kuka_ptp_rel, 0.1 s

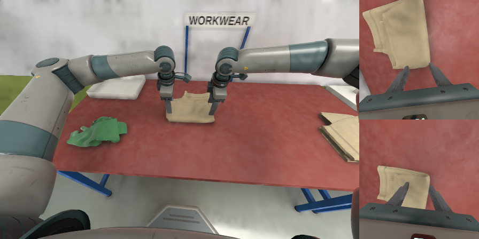R joints 107 30 -105 108 -91 76 -14, 625 -117 103, 22 1 -97, -97 -1 -22, 69. L joints 93 29 -86 107 81 -92 -11, 621 98 104, 22 1 -97, -97 -2 -23, 70. Torso joints 595. Base. Head 5 47. Camera 135 7 520, 68 6 -73, 8 -100 0

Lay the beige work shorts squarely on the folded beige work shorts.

R: PTP_REL {A1 0.13, A2 0.20, A3 -0.30, A4 1.90, A5 -1.24, A6 0.15, A7 1.87}
L: PTP_REL {A1 -0.10, A2 0.31, A3 -0.02, A4 1.61, A5 -0.25, A6 -0.16, A7 1.34}
